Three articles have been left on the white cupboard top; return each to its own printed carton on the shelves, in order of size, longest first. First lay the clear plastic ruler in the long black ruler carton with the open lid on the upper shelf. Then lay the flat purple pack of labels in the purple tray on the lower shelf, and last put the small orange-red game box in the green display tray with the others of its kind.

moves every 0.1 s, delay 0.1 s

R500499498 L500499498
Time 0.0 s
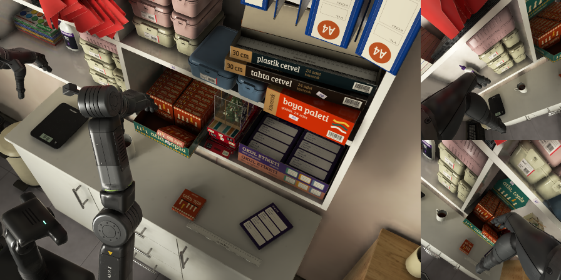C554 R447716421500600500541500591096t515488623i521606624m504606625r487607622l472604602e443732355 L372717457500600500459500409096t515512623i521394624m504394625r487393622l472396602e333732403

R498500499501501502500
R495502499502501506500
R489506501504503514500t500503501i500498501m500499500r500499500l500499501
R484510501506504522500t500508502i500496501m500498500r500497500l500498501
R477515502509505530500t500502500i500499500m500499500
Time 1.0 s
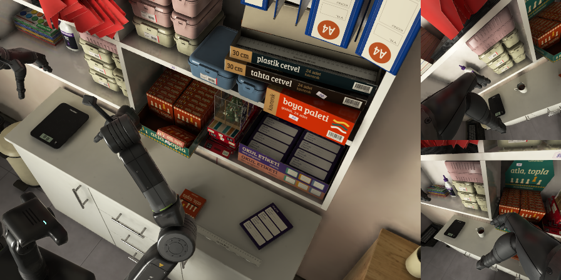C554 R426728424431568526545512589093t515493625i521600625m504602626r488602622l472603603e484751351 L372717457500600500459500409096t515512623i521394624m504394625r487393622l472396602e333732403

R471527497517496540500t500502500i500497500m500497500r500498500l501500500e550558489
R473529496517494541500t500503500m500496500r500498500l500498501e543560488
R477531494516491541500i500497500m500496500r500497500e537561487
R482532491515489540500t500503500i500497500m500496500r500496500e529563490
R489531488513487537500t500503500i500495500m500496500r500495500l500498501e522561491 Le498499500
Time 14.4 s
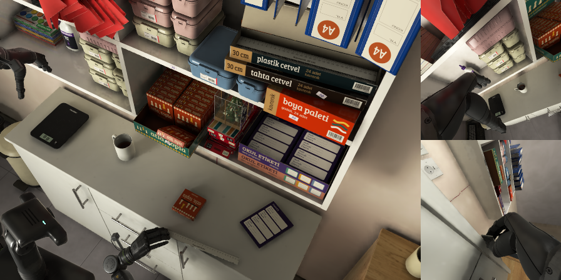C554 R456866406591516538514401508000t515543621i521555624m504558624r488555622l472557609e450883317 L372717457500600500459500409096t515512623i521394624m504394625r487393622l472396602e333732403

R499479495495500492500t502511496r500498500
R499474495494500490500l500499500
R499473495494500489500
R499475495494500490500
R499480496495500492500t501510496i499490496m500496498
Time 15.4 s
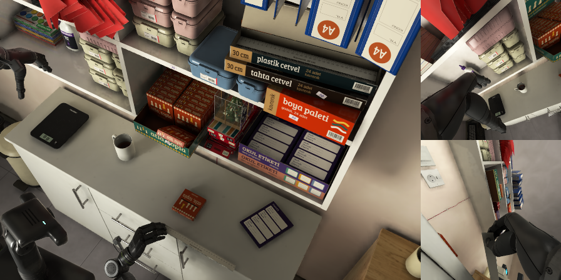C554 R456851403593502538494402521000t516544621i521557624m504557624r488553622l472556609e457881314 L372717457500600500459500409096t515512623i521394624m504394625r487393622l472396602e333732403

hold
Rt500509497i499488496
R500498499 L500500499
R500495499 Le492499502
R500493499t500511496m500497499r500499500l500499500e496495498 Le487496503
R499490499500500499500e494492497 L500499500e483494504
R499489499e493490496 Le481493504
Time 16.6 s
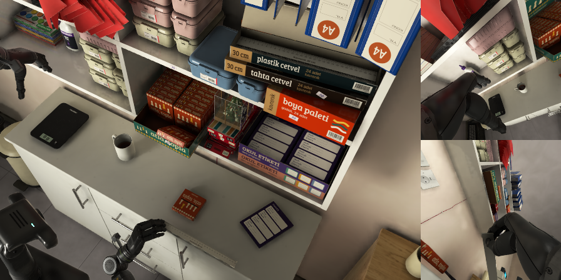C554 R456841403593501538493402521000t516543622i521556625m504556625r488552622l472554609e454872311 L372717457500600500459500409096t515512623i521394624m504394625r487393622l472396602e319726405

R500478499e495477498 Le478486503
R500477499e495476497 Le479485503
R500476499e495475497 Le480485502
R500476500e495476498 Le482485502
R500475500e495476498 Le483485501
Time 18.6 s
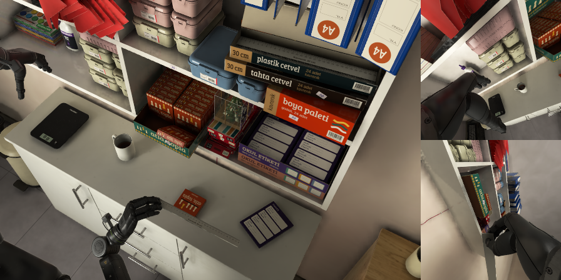C554 R456800403593501538493402521000t516543622i521556625m505556625r488552622l472554609e447829308 L372717457500600500459500409096t515512623i521394624m504394625r487393622l472396602e294699408

R501491499t499510496e498493499 L501498499
R501493499e498495500
hold
hold
hold
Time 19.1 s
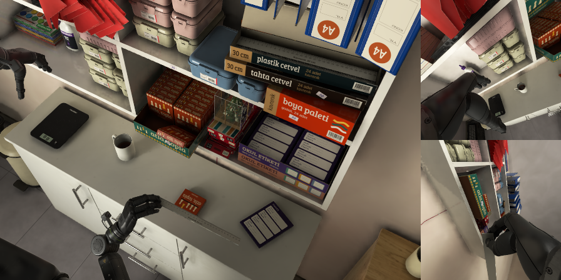C554 R456798403593502538493402521000t516543622i521556625m505556625r488552622l472554609e446827307 L372717457500600500459500409096t515512623i521394624m504394625r487393622l472396602e293697408

R503493499500501500500
R506486498501501499500
R511474496501502497500
R515464494501502495500
R519453493502502494500
R523446492503503494500
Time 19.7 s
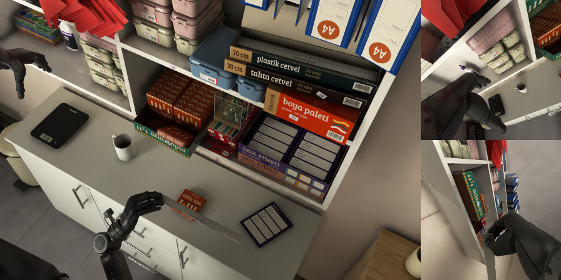C554 R460787402594497535490403520000t516543622i521556625m505556625r488551622l472554609e450826308 L372717457500600500459500409096t515512623i521394624m504394625r487393622l472396602e293697408

R524442493503503494500
R524442496502502494500
R524442499502502494500t499511495i499486494m500496498
R523442500502502494500t500514494i499485493
R522441502502501494500t500517492i499483492m500495497e521486524
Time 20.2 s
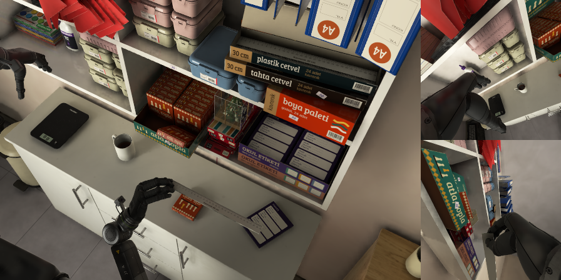C554 R471760400594487531481403517000t516543622i521556625m504556625r488551622l472554609e459822314 L372717457500600500459500409096t515512623i521394624m504394625r487393622l472396602e293697408

R520440503501501495500t501518492m500494497e521484528
R517439504501501495500i499483492e519483533
R513438504501501496500e515482537
R509438504501502496500e513479540
R506437502501502496500e512475542
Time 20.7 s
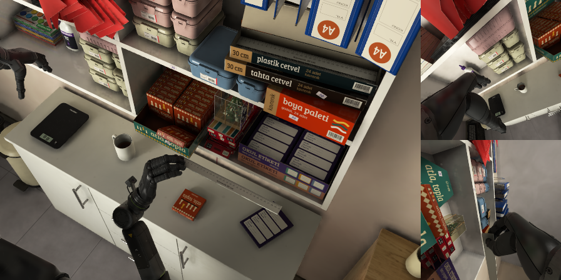C554 R479734402594480529475405516000t515543622i520556625m504556625r488551622l472554609e466816326 L372717457500600500459500409096t515512623i521394624m504394625r487393622l472396602e293697408

R503436500501503495500e511472542
R501437498501503495500e511468542
R499436496501504496500e510464541
R498438495501504496500e509460539
R497436494501504496500e509456537
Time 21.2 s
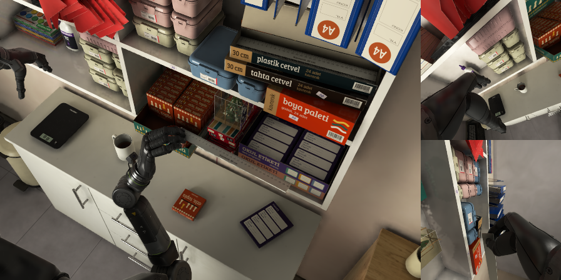C554 R481701402594473523469406516000t515543622i519556625m504556624r488551622l472554609e472798351 L372717457500600500459500409096t515512623i521394624m504394625r487393622l472396602e293697408

R496437494502504496500e509454534
R497436494502503496500
R498437496502503496500
R502438499501502496500
R507439504501501497500
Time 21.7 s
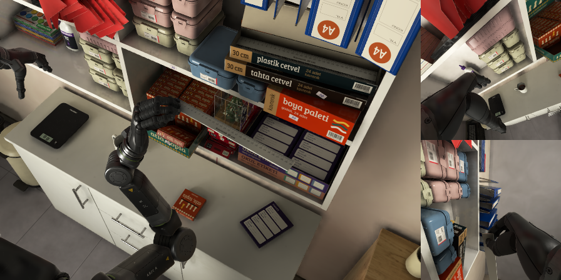C554 R479671400593467516465408516000t515543622i519556625m504556624r488551622l472554609e474775366 L372717457500600500459500409096t515512623i521394624m504394625r487393622l472396602e293697408

R514443511502498498500e506452512
R521448518502496499500
R528457525502493500500
R534466532502491501500
R538475538502489502500
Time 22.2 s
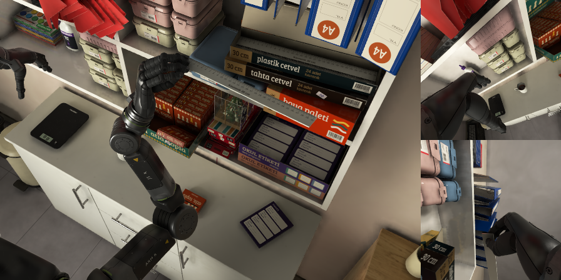C554 R488647409592465520463408511000t515543622i519556625m504556624r488551622l472554609e475755370 L372717457500600500459500409096t515512623i521394624m504394625r487393622l472396602e293697408

R539482540501488503500t500517492i501482492m500495498
R537488538501488503500
R532492533501489503500
R524496524501492502500t501519492i493488495m501492496
R515497515501495501500
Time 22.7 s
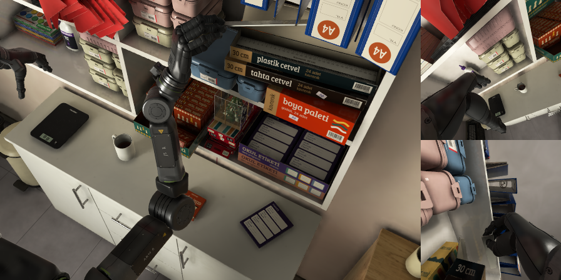C554 R505640428588469536466406503000t513542622i527550623m504558626r488551622l472554609e473746372 L372717457500600500459500409096t515512623i521394624m504394625r487393622l472396602e293697408

R507498506t504517494i494491496
R502498501500499500500t505510496i496491495m500493496
R500499498i497490495
Rt506511496
Rr499502501
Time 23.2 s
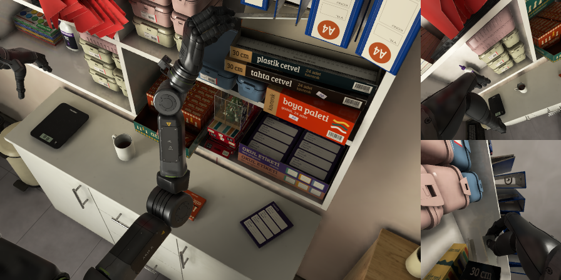C554 R508640431587470538467406502000t512542622i521553624m504558625r488551621l472554609e472745373 L372717457500600500459500409096t515512623i521394624m504394625r487393622l472396602e293697408

hold
Rt507512495
R500499497
hold
hold
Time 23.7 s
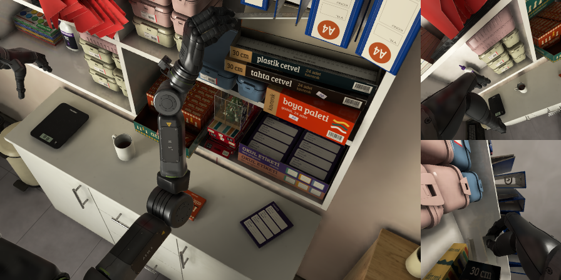C554 R508640431587470538467406502000t512542622i520553624m504557625r487551621l472554609e473745372 L372717457500600500459500409096t515512623i521394624m504394625r487393622l472396602e293697408

Rt508513495r500503501
hold
hold
R500499498500500501500
R500500498500500502500e500499500
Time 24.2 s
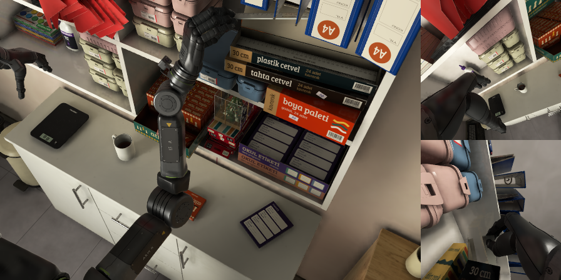C554 R508640431587470538467406502000t513542622i520553624m504557625r488551621l472554609e473745372 L372717457500600500459500409096t515512623i521394624m504394625r487393622l472396602e293697408

R499501498500500503500e503498498
R499503499500501504500e503497498
R500504499500501506500e500496500
R500505500499501508500t509513496e498496501
R500505501499501508500e497495502
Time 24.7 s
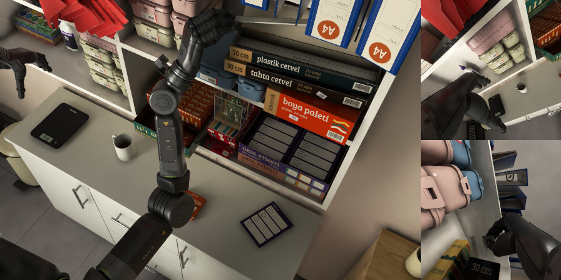C554 R508642431590478538475403502000t513542622i520553624m504557625r488551621l472554609e473744372 L372716457500600500459500409096t515512623i521394624m504394625r487393622l472396602e293697408

R500505501499502508500t509513495r500501500e498494501
R499505501500502508500e497493502
R499504499500501509500t504515494i500486494m500498500r500498499e498492501
R500506500499501509500t502513494m500499500r500499500e498493501
R501505500499501508500t502514495r500499500l500499500e498493501
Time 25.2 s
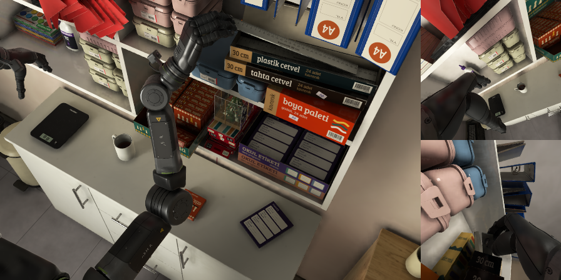C554 R508646432593491536489401504000t518542623i521555625m504554624r487552621l472554609e472741373 L372717457500600500459500409096t515512623i521394624m504394625r487393622l472396602e293697408

R500505500499502508500e497493501
R500505500499501508500e498494500
R500505500499501508500e498493500
R500504500500501506500e499493500
R500502499500501504500t501515494m500497499e501493499
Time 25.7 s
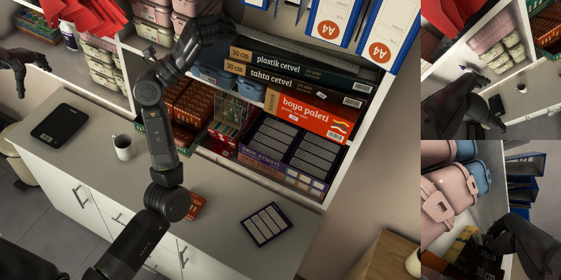C554 R508649433594503534501400506000t518541624i522554625m504555624r488551621l472553609e471738373 L372717457500600500459500409096t515512623i521394624m504394625r487393622l472396602e293697408

R500500498500501503500e502493498
R501500498
hold
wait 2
Rt501508497i499493497m500499499
Rt500499500i500499500m500499500
